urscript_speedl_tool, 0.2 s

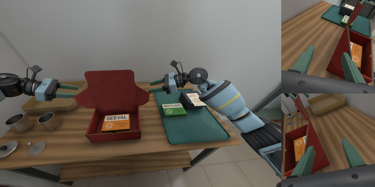R 57 291 396, -89 41 19, 21 1 98, 56. L -329 295 363, 85 42 33, 36 -1 -93, 56. Base. Camera 498, 0 65 76, 100 0 0

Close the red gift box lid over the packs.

speedl(in_tool([0.013, -0.072, 0.053, 0.64, 0.08, -0.27]), a=5) # right
rq_move(126) # right
speedl(in_tool([0.012, 0.066, 0.051, -0.65, 0.10, 0.28]), a=5) # left
rq_move(125) # left
set_base([0.000, 0.000, 0.00])
